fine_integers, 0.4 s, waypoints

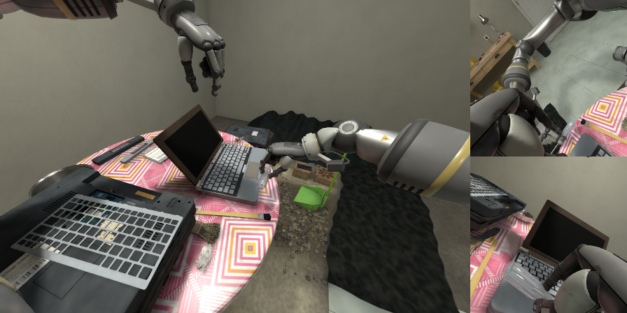R 729 81 91, -21 33 -92, 5 94 33, 4, tips 13 28 104, 13 50 105, 6 38 53, -8 35 47, -18 35 43. L 676 215 307, 0 0 -100, 13 99 0, 22, tips 13 -15 104, 13 -63 105, 5 -37 63, -9 -34 56, -18 -33 50. Camera 412 35 388, 72 32 -62, 40 -91 0
72857,8115,9123,-141,-28860,-5013,366,1280,2783,10417,1341,5004,10500,559,3814,5293,-844,3516,4724,-1830,3461,4297,67557,21535,30725,-2031,-31350,-22,2197,1262,-1530,10408,1289,-6301,10489,537,-3673,6275,-854,-3381,5593,-1830,-3284,5034

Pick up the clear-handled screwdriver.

72418,8506,10373,-2774,-26797,-6869,0,1380,4014,10056,1509,3929,10119,558,3814,5282,-856,3525,4711,-1814,3514,4311,67541,21541,30734,-2026,-31352,-24,2218,1268,-1500,10411,1282,-6319,10490,538,-3675,6285,-857,-3332,5516,-1789,-3281,4994
